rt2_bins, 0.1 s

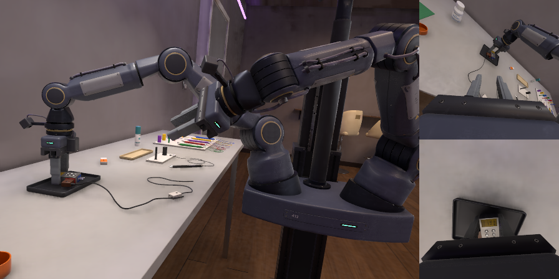R 319 -722 20, 0 1 -100, -95 -33 0, 39. L 393 -370 206, -16 -84 -51, -81 -19 56, 34. Camera 942 -173 281, -96 -21 -16, -23 97 9

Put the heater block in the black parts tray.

0 127 128 128 128 128 128 124 128 128 128 128 128 128 177
